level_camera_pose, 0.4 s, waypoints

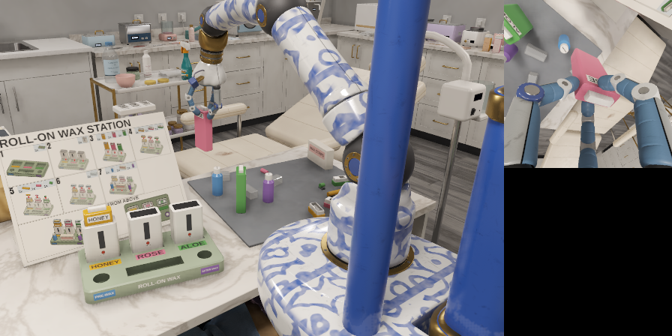R -124 359 1233, -13 98 17, -60 -21 77, 27, tips 0 -20 146, 19 11 146, -18 10 146. Base. Camera 622, 0 39 92, 100 -1 0
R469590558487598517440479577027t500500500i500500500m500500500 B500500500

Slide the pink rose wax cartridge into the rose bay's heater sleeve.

R472585518482598509413480546012t500511496i486493493m516493493
